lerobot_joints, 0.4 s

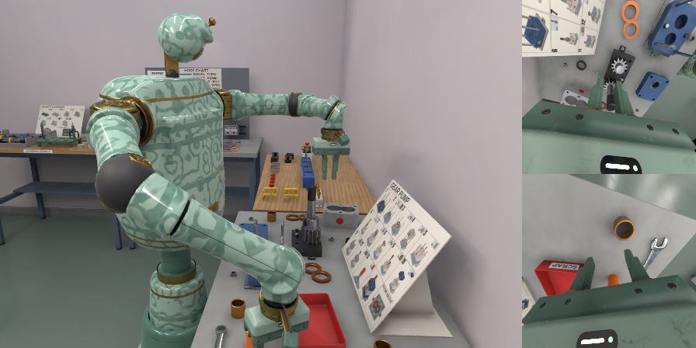R joints 84 49 -115 78 -101 70 -129, 462 -345 82, -9 8 -99, -69 -72 0, 54. L joints 89 52 -86 108 126 -113 27, 434 250 280, 0 0 -100, -92 -40 0, 19. Torso joints 468. Base. Camera 657 -895 621, -36 89 -28, 93 37 0
{"right_j1.pos": 83.7, "right_j2.pos": 49.1, "right_j3.pos": -115.2, "right_j4.pos": 78.3, "right_j5.pos": -101.0, "right_j6.pos": 70.2, "right_j7.pos": -129.2, "right_grip.pos": 49, "left_j1.pos": 89.2, "left_j2.pos": 52.4, "left_j3.pos": -85.9, "left_j4.pos": 108.4, "left_j5.pos": 125.7, "left_j6.pos": -113.0, "left_j7.pos": 26.6, "left_grip.pos": 18, "t1.pos": 467.6, "forward.pos": 0.0, "left.pos": 0.0, "turn_left.pos": 0.0}

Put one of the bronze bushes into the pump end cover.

{"right_j1.pos": 82.8, "right_j2.pos": 53.6, "right_j3.pos": -114.0, "right_j4.pos": 77.2, "right_j5.pos": -99.7, "right_j6.pos": 69.2, "right_j7.pos": -124.3, "right_grip.pos": 49, "left_j1.pos": 89.2, "left_j2.pos": 52.4, "left_j3.pos": -85.9, "left_j4.pos": 108.3, "left_j5.pos": 125.7, "left_j6.pos": -113.0, "left_j7.pos": 26.5, "left_grip.pos": 18, "t1.pos": 467.6, "forward.pos": 0.0, "left.pos": 0.0, "turn_left.pos": 0.0}
